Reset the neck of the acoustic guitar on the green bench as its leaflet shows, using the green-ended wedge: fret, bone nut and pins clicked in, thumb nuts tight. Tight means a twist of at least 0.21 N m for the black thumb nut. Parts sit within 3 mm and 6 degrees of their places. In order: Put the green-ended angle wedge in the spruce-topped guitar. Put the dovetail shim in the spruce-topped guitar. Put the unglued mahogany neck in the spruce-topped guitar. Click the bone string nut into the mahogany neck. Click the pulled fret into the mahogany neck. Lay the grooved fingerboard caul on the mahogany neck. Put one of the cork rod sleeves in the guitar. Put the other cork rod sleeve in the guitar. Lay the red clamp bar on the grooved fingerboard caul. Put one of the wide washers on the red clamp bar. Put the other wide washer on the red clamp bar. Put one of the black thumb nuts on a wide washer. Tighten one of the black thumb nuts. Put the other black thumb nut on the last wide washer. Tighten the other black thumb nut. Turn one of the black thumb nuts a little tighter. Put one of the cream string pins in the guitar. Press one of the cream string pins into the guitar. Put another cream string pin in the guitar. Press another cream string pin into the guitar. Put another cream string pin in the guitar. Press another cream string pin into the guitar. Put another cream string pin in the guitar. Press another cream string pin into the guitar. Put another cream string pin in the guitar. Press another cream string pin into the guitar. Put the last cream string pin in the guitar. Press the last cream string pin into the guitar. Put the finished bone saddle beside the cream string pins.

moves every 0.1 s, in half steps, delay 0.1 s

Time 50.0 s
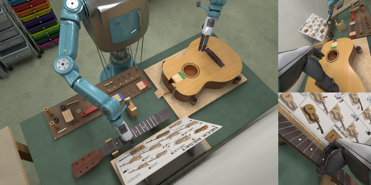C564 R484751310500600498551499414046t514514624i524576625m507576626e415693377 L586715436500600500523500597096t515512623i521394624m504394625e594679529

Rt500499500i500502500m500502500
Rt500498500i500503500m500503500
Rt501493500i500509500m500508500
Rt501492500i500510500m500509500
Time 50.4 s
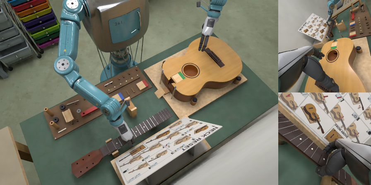C564 R484752311500600499551499414053t514512624i524580625m507580626e415694377 L586715436500600500523500597096t515512623i521394624m504394625e594679529

Ri500507500
hold
hold
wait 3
R500496500
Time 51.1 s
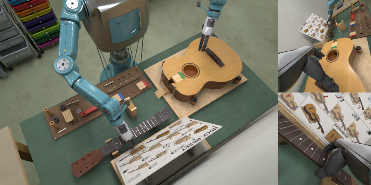C564 R484752311500600499551499414066t515506624i524587625m507587626e415694377 L586715436500600500523500597096t515512623i521394624m504394625e594679529

R500486500
R500478500
R500474500
R500476500
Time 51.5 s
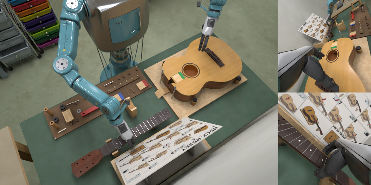C564 R484748311500600499551499414066t515506624i524587625m507587626e414692377 L586715436500600500523500597096t515512623i521394624m504394625e594679529

R500476500
R500482498
hold
hold
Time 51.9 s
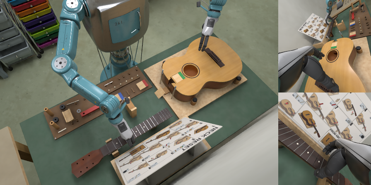C564 R484744310500600499551499414066t515506624i524587625m507587626e414691376 L586715436500600500523500597096t515512623i521394624m504394625e594679529

hold
Ri500501500
Rt500496501i498506501m499488496
Rt500489500i495513500m498469482
Rt500485499i494513499m499462463
Rt501486498i494512498m500470459
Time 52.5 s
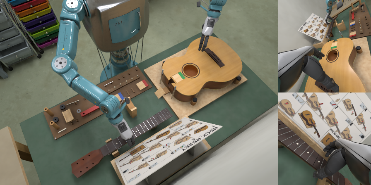C564 R484744310500600499551499414066t515497625i520598626m505558608e414691376 L586715436500600500523500597096t515512623i521394624m504394625e594679529

Ri496507498m501485470
Rm501495486
Rt500498500m501498493
Rm500500495
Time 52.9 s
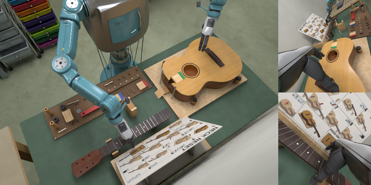C564 R484744310500600499551499414071t516488623i516605624m506543578e414691376 L586715436500600500523500597096t515512623i521394624m504394625e594679529

hold
hold
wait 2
R507482511
R516466527502500498500t500503501i500497501
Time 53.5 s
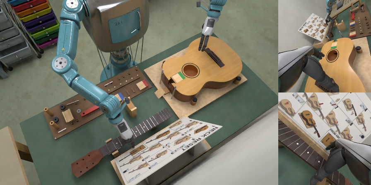C564 R484744311500600499551499414072t516487623i516605624m506544575e414690376 L586715436500600500523500597096t515512623i521394624m504394625e594679529

R532472554502500496500
R546490580504500494500t499504501i499494501e492496499
R555498592504498494500t500502501i500494502e500498500
R557500594507498492500t500509502i500488502m500500498
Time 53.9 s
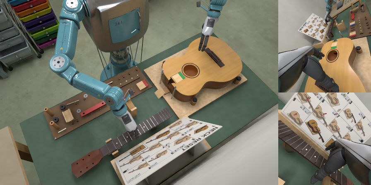C564 R492740324503600501551499414066t515491624i515601625m506544575e412689376 L586715436500600500523500597096t515512623i521394624m504394625e594679529

R557500596507500492500t500505500i500495500m501500500
R557500596507500492500t500507500
R557500596505498492500t500506499i500500499m500500501
R557500594505498492500t500499500i500497500
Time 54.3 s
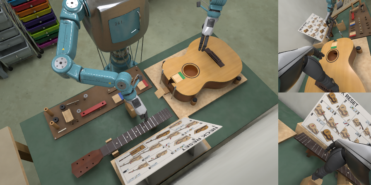C564 R505739344509600504552499414055t515499625i515594625m507544574e416692377 L586715436500600500523500597096t515512623i521394624m504394625e594679529

R557500596506500494500t500509501i500485501m500500498e540510503
R557502596506500494500t500503500i500496500m500499500e546508503
R557500594505498492500t500507499i500497500m500500501e550512508
R555506592505498492500t500505499i500500499m500500501e551520512
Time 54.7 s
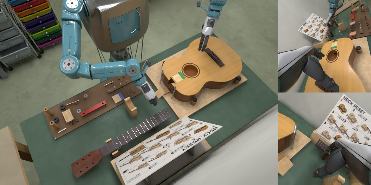C564 R517740364514599508552499415044t515505625i515585626m506543574e425695378 L586715436500600500523500597096t515512623i521394624m504394625e594679529

R552528584504500494500t500501500i500494500e553528518
R547554570504500496500t500499500i500500499e549538522
R533568543t500502500i500497500e532540522
R521570520t500513499i500489499m500500498e517538519
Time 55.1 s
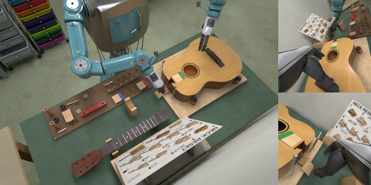C564 R528747381517598511552500415042t515506625i515583625m506543574e435702382 L586715436500600500523500597096t515512623i521394624m504394625e594679529

R512562507t500499499i500501500m499500500e509530515
R508550505t500501500i500501500m499500500e507524513
R504528502t500496500i500508500m500500501e503514508
R502510502i500503500e500504502
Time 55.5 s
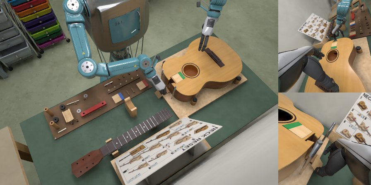C564 R531759383517598511552500415038t515510624i515582625m505543574e437707384 L586715436500600500523500597096t515512623i521394624m504394625e594679529

hold
hold
hold
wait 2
R504514502t500503500i500497500
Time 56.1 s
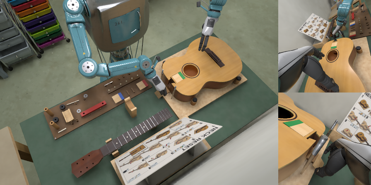C564 R531760383518598511552500415039t515510624i515584625m506543574e437707384 L586715436500600500523500597096t515512623i521394624m504394625e594679529

R506528502t500507500i500493500m500500497
R506532504t500502500i500498500m500501500
R506526502500500498500m500500501
R504516502m500500502
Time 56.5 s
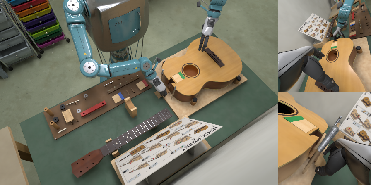C564 R532765383518598511552500415033t515514624i515580625m506544573e438710386 L586715436500600500523500597096t515512623i521394624m504394625e594679529

hold
Rt500499500
Rt500503500i500497500
Rt500505500i500495500
Ri500495500
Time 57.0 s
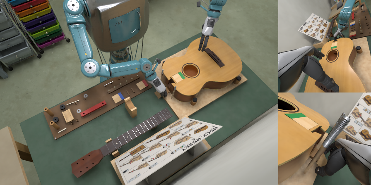C564 R532766384518598511552500415032t515514624i515579625m506544574e438710387 L586715436500600500523500597096t515512623i521394624m504394625e594679529

Rt500505500i500495500
Ri500495500
Ri500497500m500500499
Rt500507499i501494499m500500497
Rt500511498i501491498
Rm500500497
Rt501511498i501489498m500500497
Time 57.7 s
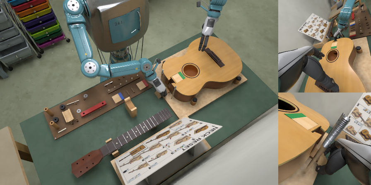C564 R532766383518598511552500415027t515517624i515576625m506544572e438710387 L586715436500600500523500597096t515512623i521394624m504394625e594679529

R500498500i501489499m500500497
R498486500m500500497
R496472498t500510499m500500497
R492462495
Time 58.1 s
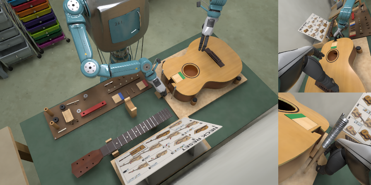C564 R532765383518598511552500415027t516518624i515576625m506544569e438710386 L586715436500600500523500597096t515512623i521394624m504394625e594679529

R490460493m500500497
R494474496
Rm500500497
R500500500
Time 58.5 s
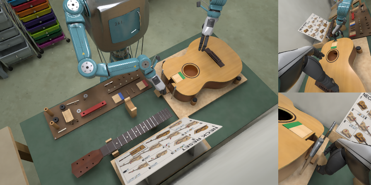C564 R530758382518598511552500415027t515517624i515575625m506544565e436707384 L586715436500600500523500597096t515512623i521394624m504394625e594679529

hold
Rt501511498m500501499
hold
hold
R496476498507500490500e481488491
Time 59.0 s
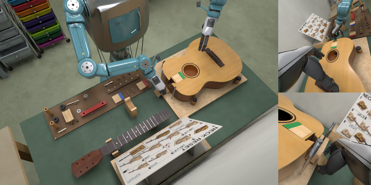C564 R530758382518598511552500415027t515517624i515575625m506545563e436707384 L586715436500600500523500597096t515512623i521394624m504394625e594679529

R494448494514500477500e459484483
R493426489523500466500
R494416494527500458500
R506420498530500452500
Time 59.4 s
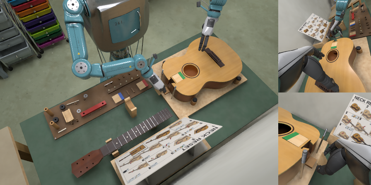C564 R530748382532593520552500415027t515518624i515576625m506545563e429705382 L586715436500600500523500597096t515512623i521394624m504394625e594679529

R518432505532500450500
R527446512532500452500
R535460517529502454500e491534517
R546480523525502458500e510546525
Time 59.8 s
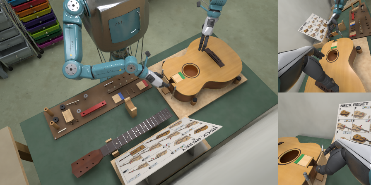C564 R535731384564566539552500415027t515518624i515576625m506545563e419710383 L586715436500600500523500597096t515512623i521394624m504394625e594679529

R552500530523502464500e526556534
R540520525514502477500
R523530514507500488500
R508522505
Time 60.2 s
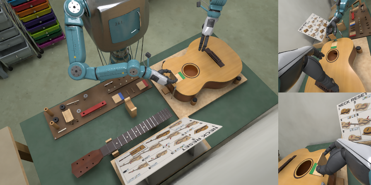C564 R545731389577545546551500414027t515518624i515576625m506545563e423719389 L586715436500600500523500597096t515512623i521394624m504394625e594679529

R502510502
hold
R500500500
hold
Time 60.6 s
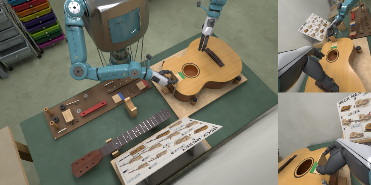C564 R546733389577544546551500414027t515518624i515576625m506545563e423720390 L586715436500600500523500597096t515512623i521394624m504394625e594679529

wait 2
R500502500500502498500
R500504500
R500506502
R500506500498500498500
R500508500
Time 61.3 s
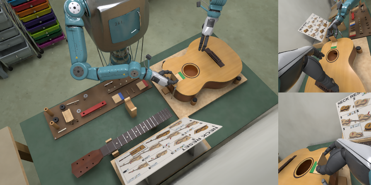C564 R546734390578543546551500414027t515518624i515576625m506545563e423722391 L586715436500600500523500597096t515512623i521394624m504394625e594679529

R500506500500500500500
R500504500
hold
hold
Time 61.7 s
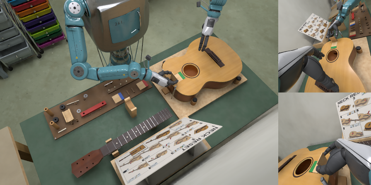C564 R546735389578543546551499414027t515518624i515576625m506545563e423722391 L586715436500600500523500597096t515512623i521394624m504394625e594679529

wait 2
R500512500t502510499
R500526500
R500532502
R500528500
